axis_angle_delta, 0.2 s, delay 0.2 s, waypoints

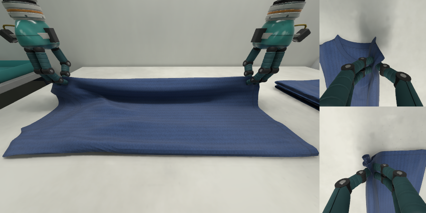R 525 -293 886, -4 -1 -100, -100 -1 4, 2, tips 0 -12 145, 12 7 146, -12 8 146. L 519 309 886, -4 -1 -100, 100 1 -4, 1, tips 0 13 146, 12 -4 147, -12 -6 145. Base. Head 0 36. Camera 194 0 1019, 81 0 -59, 0 -100 0

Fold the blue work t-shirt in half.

right position: -3.0 0.0 3.0; rotation: 0.11 -0.99 -0.04 0.7; gripper: 0.0; thumb: 0.0 2.8 -1.7; index: 0.0 -2.1 -1.1; middle: 0.0 -2.2 -1.2
left position: -3.0 0.0 3.0; rotation: -0.26 -0.97 -0.02 0.9; gripper: 0.0; thumb: 0.0 -3.0 -1.8; index: 0.0 2.2 -1.3; middle: 0.0 2.0 -1.0
base: -0.1 0.0 0.0
head: 0.0 -0.1
